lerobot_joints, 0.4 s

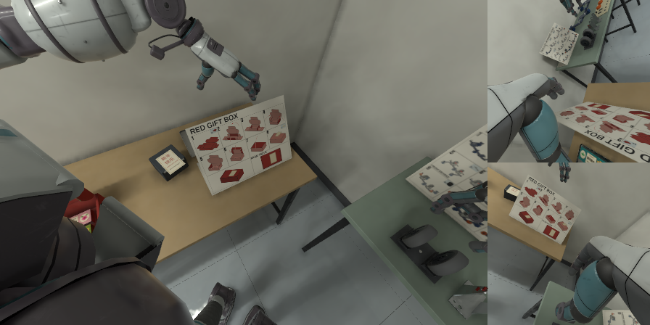R joints 68 88 -55 134 96 -53 -11, 462 -286 335, 0 1 -100, 57 82 1, 39, tips 21 17 153, 22 99 155, 8 54 93. L joints 105 86 -87 122 104 -56 -45, 551 357 371, 25 9 -96, -31 95 1, 119, tips 21 31 141, 30 -147 142, 6 -148 143. Torso joints 534. Base. Camera 133 37 720, 49 30 -82, 52 -85 0
{"right_j1.pos": 68.4, "right_j2.pos": 87.9, "right_j3.pos": -54.8, "right_j4.pos": 134.4, "right_j5.pos": 95.8, "right_j6.pos": -53.5, "right_j7.pos": -11.2, "right_grip.pos": 33, "right_thumb_x.pos": 21.4, "right_thumb_y.pos": 17.0, "right_thumb_z.pos": 153.3, "right_index_x.pos": 21.7, "right_index_y.pos": 99.0, "right_index_z.pos": 155.0, "right_middle_x.pos": 8.5, "right_middle_y.pos": 54.3, "right_middle_z.pos": 93.0, "left_j1.pos": 104.9, "left_j2.pos": 85.7, "left_j3.pos": -86.8, "left_j4.pos": 122.0, "left_j5.pos": 104.0, "left_j6.pos": -55.8, "left_j7.pos": -44.5, "left_grip.pos": 100, "left_thumb_x.pos": 21.3, "left_thumb_y.pos": 31.0, "left_thumb_z.pos": 141.3, "left_index_x.pos": 30.1, "left_index_y.pos": -146.6, "left_index_z.pos": 142.0, "left_middle_x.pos": 6.2, "left_middle_y.pos": -147.6, "left_middle_z.pos": 143.0, "t1.pos": 533.8, "forward.pos": 0.0, "left.pos": 0.0, "turn_left.pos": 0.0}

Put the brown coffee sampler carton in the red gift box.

{"right_j1.pos": 68.4, "right_j2.pos": 87.7, "right_j3.pos": -54.7, "right_j4.pos": 134.3, "right_j5.pos": 95.7, "right_j6.pos": -53.7, "right_j7.pos": -11.2, "right_grip.pos": 33, "right_thumb_x.pos": 21.3, "right_thumb_y.pos": 16.7, "right_thumb_z.pos": 153.3, "right_index_x.pos": 21.6, "right_index_y.pos": 98.7, "right_index_z.pos": 155.0, "right_middle_x.pos": 8.5, "right_middle_y.pos": 54.7, "right_middle_z.pos": 92.9, "left_j1.pos": 104.3, "left_j2.pos": 84.6, "left_j3.pos": -86.8, "left_j4.pos": 120.0, "left_j5.pos": 101.3, "left_j6.pos": -54.7, "left_j7.pos": -41.6, "left_grip.pos": 100, "left_thumb_x.pos": 21.6, "left_thumb_y.pos": 31.1, "left_thumb_z.pos": 141.4, "left_index_x.pos": 30.0, "left_index_y.pos": -146.6, "left_index_z.pos": 142.0, "left_middle_x.pos": 6.3, "left_middle_y.pos": -147.5, "left_middle_z.pos": 143.0, "t1.pos": 533.8, "forward.pos": -0.1, "left.pos": 0.1, "turn_left.pos": -0.1}
